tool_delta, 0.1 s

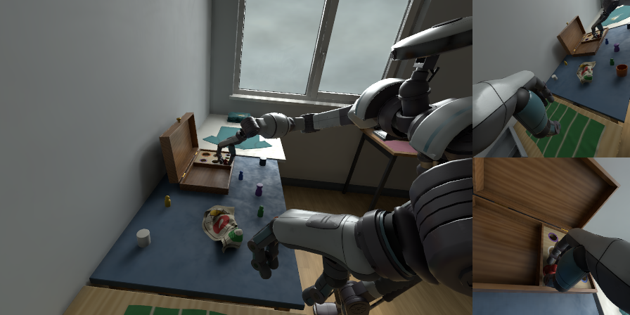R -18 576 1107, -1 100 -2, -91 0 42, 25, tips 21 34 153, 30 80 154, 6 79 154. L 110 320 230, -6 100 5, 77 8 -64, 50, tips 21 -23 153, 30 -93 154, 6 -93 154. Base. Camera 1401, 3 44 90, 100 -7 0

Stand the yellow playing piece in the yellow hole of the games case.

R500500500500500500502t500500500i500501500m500503500 L500500500500500500499t500500500i500500500 B500500500
